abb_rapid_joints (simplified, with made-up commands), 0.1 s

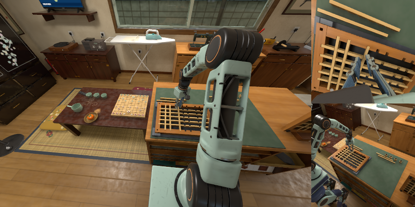R joints 6 40 9 97 -9 44 -26, 548 9 79, 0 0 -100, 56 -83 0, 20. Torso joints 340. Base. Head 5 48. Camera -1 142 695, 67 6 -74, 9 -100 0
MoveAbsJ [5.7,39.8,9.2,97.5,-8.8,43.6,-26.0], v10, fine, tool0;
g_MoveTo 20.0;
Set_torso [340.4];
Set_base [0.0,0.0,0.0];
Set_head [5.0,47.7];

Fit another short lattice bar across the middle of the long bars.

MoveAbsJ [7.3,44.3,12.5,89.5,-12.2,47.7,-37.8], v400, fine, tool0;
Set_base [0.0,-0.1,0.0];
Set_head [5.1,47.7];
